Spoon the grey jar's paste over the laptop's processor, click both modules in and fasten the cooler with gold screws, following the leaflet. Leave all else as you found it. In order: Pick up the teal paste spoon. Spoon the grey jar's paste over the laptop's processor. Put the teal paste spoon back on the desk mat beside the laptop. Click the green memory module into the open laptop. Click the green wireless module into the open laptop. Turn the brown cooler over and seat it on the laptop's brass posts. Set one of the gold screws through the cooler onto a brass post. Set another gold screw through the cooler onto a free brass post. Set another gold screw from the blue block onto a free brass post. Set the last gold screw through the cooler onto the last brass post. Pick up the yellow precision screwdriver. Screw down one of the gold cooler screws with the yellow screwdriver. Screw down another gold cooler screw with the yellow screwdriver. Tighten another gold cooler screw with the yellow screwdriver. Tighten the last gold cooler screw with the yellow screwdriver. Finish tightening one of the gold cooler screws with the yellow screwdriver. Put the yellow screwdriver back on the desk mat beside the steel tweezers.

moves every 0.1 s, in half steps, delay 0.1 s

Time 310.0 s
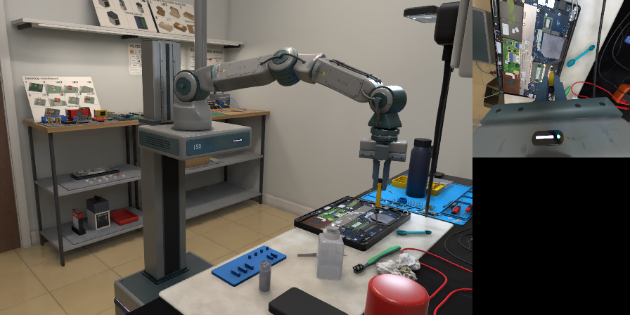C513 R601574478500600499584499447010e546495544

R501504494503610498500e506522501
R501504494502610499500
R499504496502612499500
R498504497502604499500
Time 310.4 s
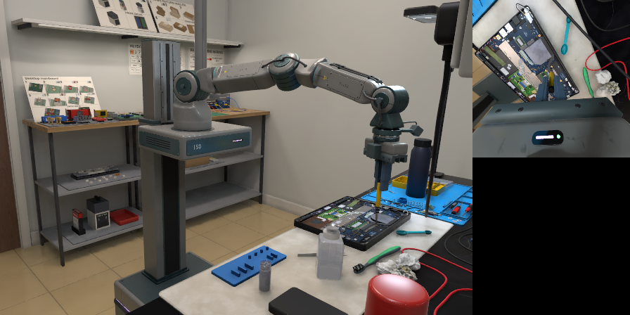C513 R602574477500600500530500405010e547499544

R499502498500566500500
R499498498501526502500
R499496498
R498492501500492500500
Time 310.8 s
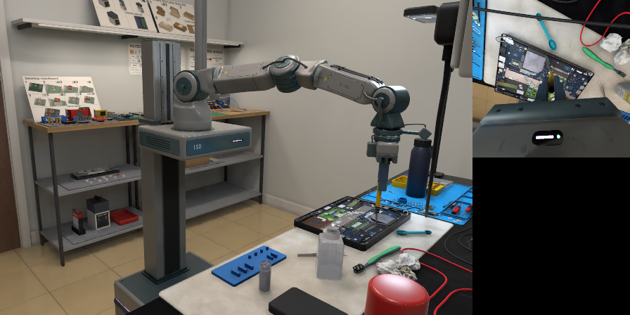C513 R602574477500600499471499404010e547500544

R501492504497454499500
R501496504498414501500
R499500506498394501500
R498500501500392500500
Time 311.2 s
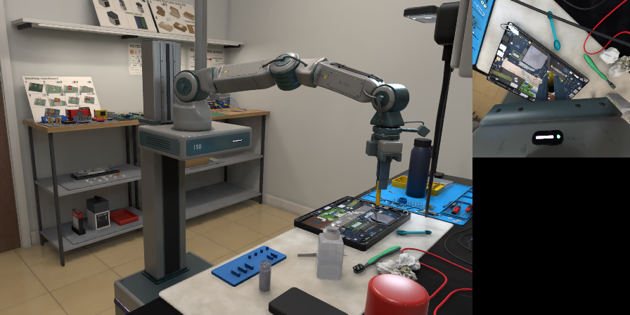C513 R602573477500600499502499400010e547498544

R498498504498392501500
R494500502498390501500
R495498503498390501500e500490500
R496498501498390501500
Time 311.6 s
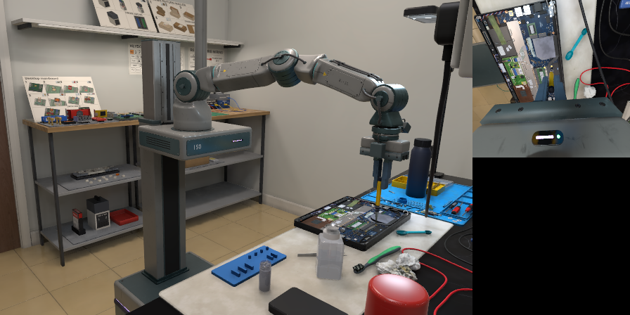C513 R601573478500600500573500432010e546495544

R497500502498390501500
R496500501498390501500
R496500501498390501500
R496500498499390503500
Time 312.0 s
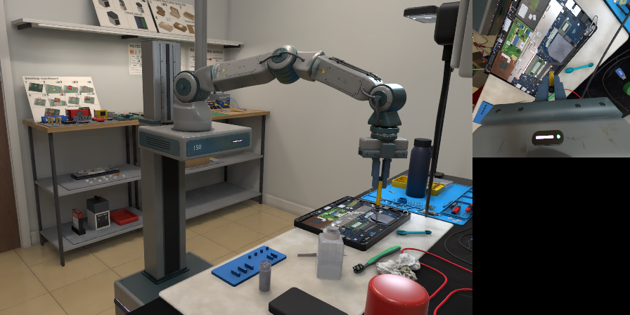C513 R600573478500600499600500505010e545493544

R495498496498390501500
R497498495498390501500e493494493
R498498497498390501500
R498502497498390501500
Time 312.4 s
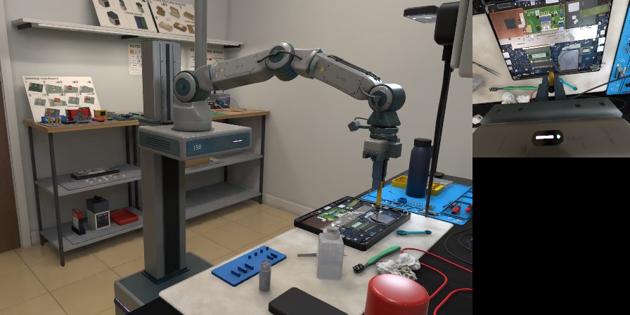C513 R600573477500600500565500576010e543491541

R499500496498390501500
R499498496498390501500
R502500496498390501500
R502500496498390501500
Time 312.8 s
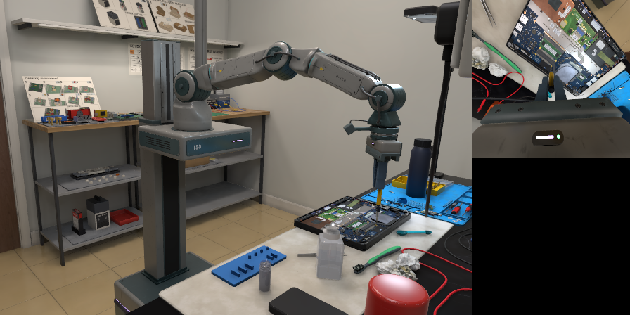C513 R599573477500600500491500600010e541491538

R502500496498390501500e493504493
R503500498498390501500
R504500499498390501500
R503498498498390501500
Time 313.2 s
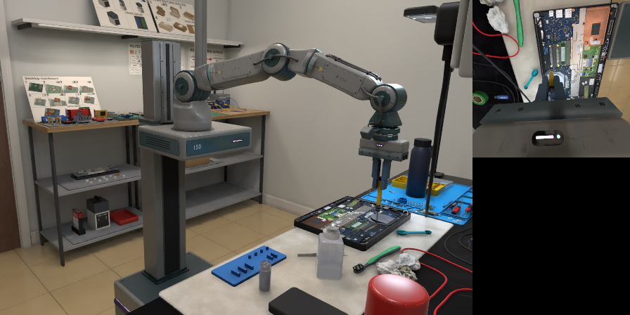C513 R600573476500600500422500562010e540492536

R503498498500390500500
R504500499500398500500
R500500500499436498500
R500498500499476498500
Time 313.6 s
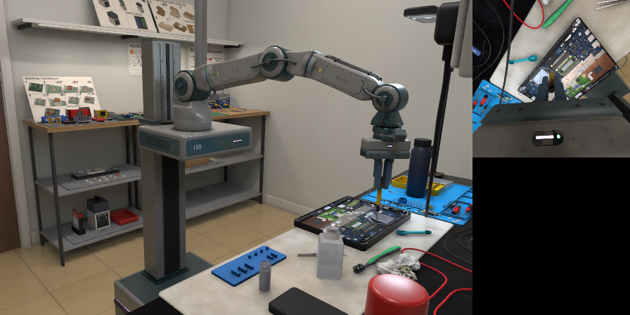C513 R601573476500600500401500489010e538493533

hold
R501500502
hold
R500500500500500500500
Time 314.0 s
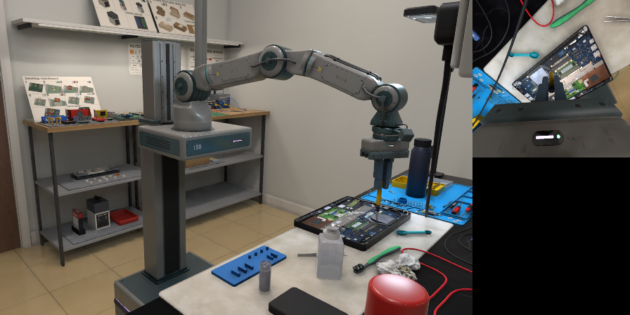C513 R601573476500600500402500478010e538492533

R500504500
R498508501
R498508501
R500506500
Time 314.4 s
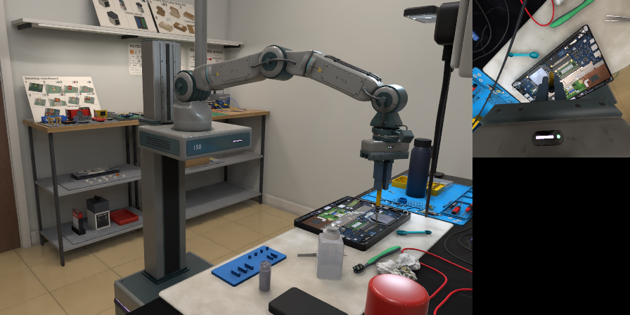C513 R601574476500600500402500478010e538492533

hold
hold
R498504501500544500500
R497504499502588499500
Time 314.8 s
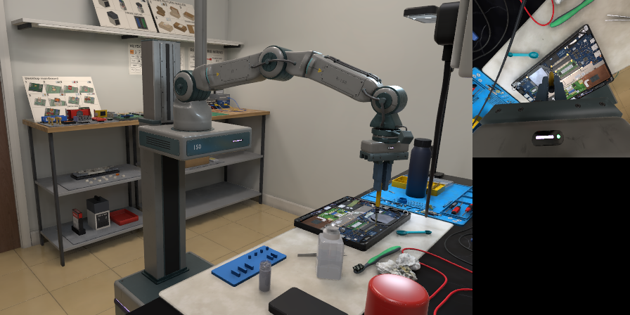C513 R601574476500600500402500478010e538493533

R496504501502608499500e513500513
R497504499503612501500
R496504501503612501500
R495504503502612499500
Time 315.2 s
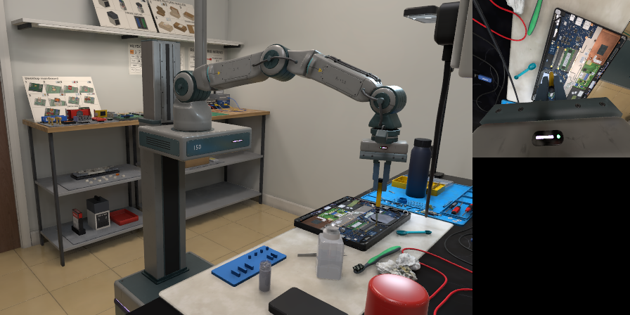C513 R600574476500600500412500547010e539493535

R495504503502612499500
R498504504503610501500
R498504504503610501500
R498504504503610501500
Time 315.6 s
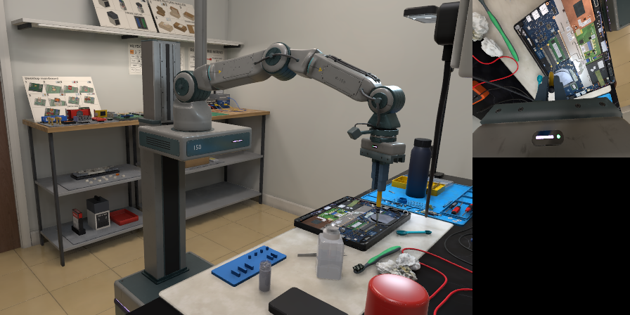C513 R600574476500600500473500596010e541491538

R501504504503610501500
R501504504503610501500e515510519
R499504506502610499500
R500504507502610499500
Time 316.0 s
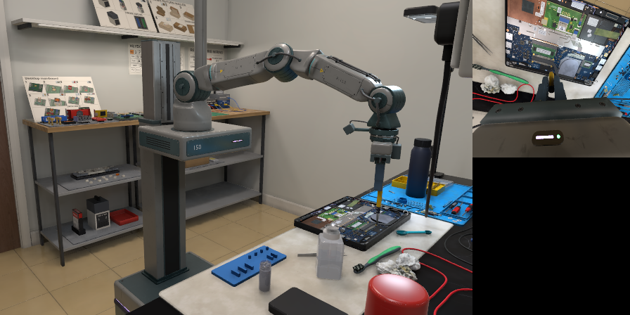C513 R600574477500600500550500586010e543492541

R503504505503610501500
R505504504503610501500
R506504501503610501500
R503504501502610499500
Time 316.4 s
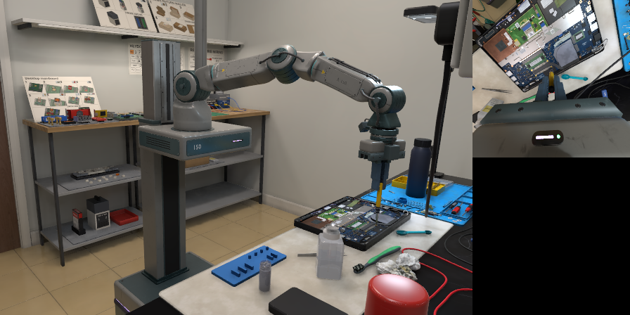C513 R600574478500600499597500524010e545493544

R502504499503610498500
R503506501502612499500
R503506498503610501500
R503506498503610501500
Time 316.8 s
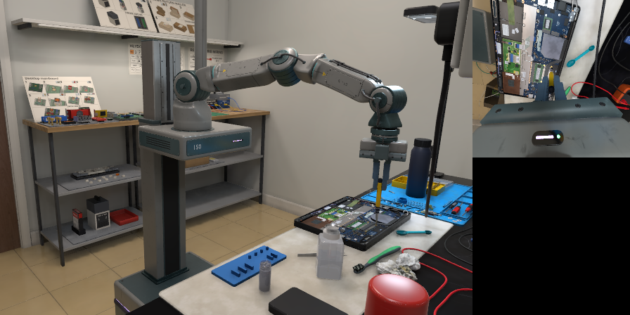C513 R601574478500600499584499446010e546495544

R499506496503610498500
R501506497502610499500e505516504
R499506498502610499500
R499504496503604501500
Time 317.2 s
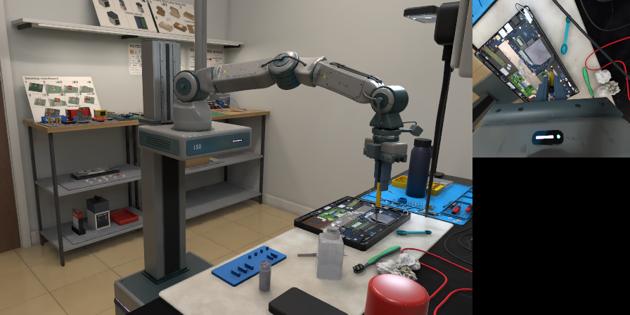C513 R602574477501600500529499404010e547498544

R499502498503566501500
R499498498
R498496501500504500500
R498494501
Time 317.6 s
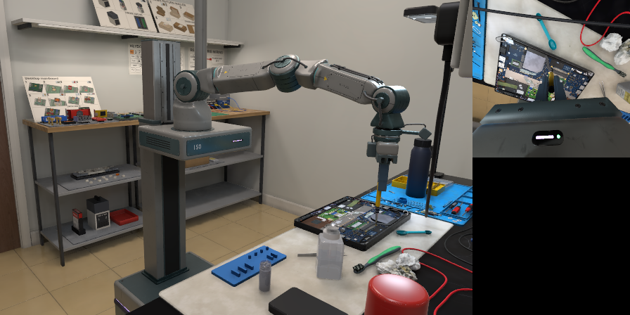C513 R602574477500600500471500404010e547500544

R498494501
R500496500
hold
hold
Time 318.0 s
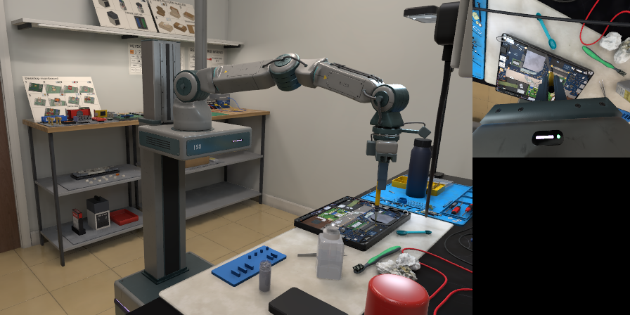C513 R602573477500600500470500404010e547499545

R498498501500456500500
R497496502498410501500
R496496501498392501500
R494496502498390501500e499488503
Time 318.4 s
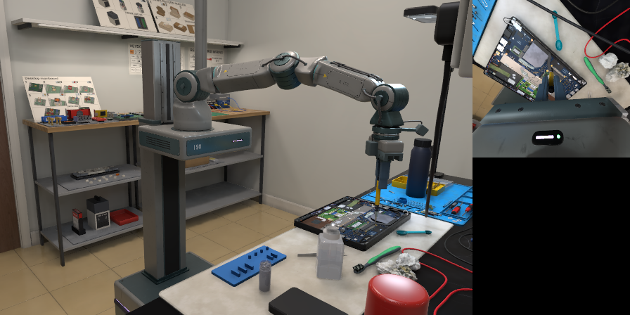C513 R601573477500600500512500401010e547497544

R488498501498390501500
R487496499498390501500
R485496496498390501500
R484498494499390503500
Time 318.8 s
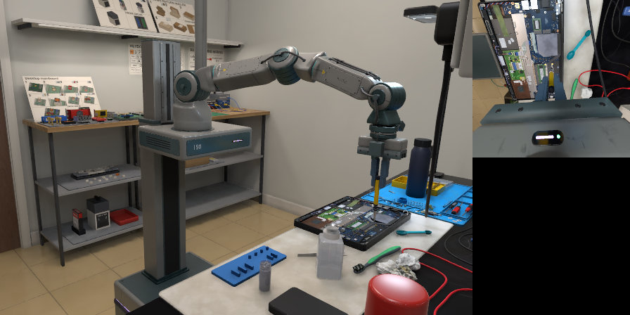C513 R599572477500600499580500439010e546494545

R481498494498390501500
R481498494498390501500e492480496
R480496492498390501500e491482494
R479498490498390501500
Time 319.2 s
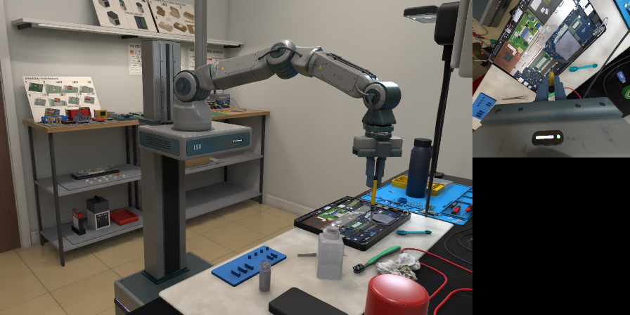C513 R595572476500600500599500515010e544489543

R479498490498390501500
R480498489498390501500
R480500489498390501500
R483500490498390501500
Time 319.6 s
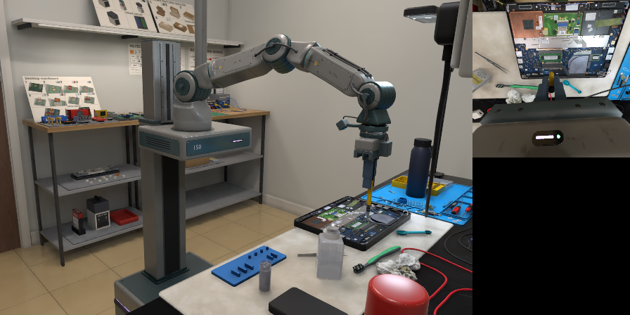C513 R591572474500600500557500582010e541485541

R485500489498390501500
R487500487498390501500e487496485
R488500489498390501500e485494486
R488500489498390501500e483494482
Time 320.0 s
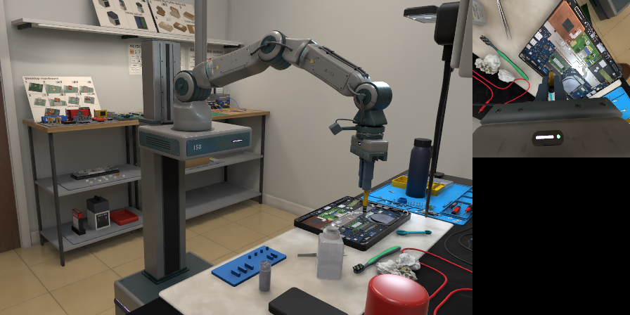C513 R588572471500600500481500598010e537483537

R492500491498390501500
R493502493498390501500
R497502495498390501500
R495502496497392499500
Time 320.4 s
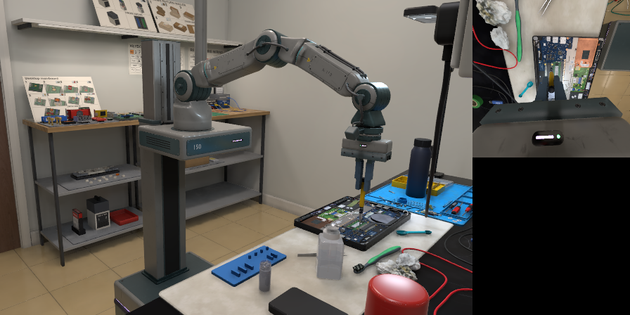C513 R586572469500600500416500554010e533482533

R498502497497392499500
R502502499498398501500
R502500499500434500500
R500500500500474500500
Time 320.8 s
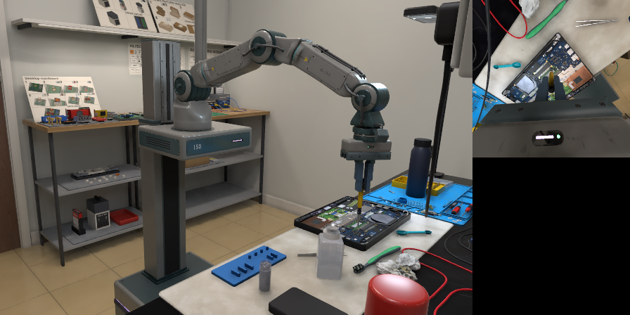C513 R586573469500600500402500482010e530482529

hold
hold
R501504502
R499508503
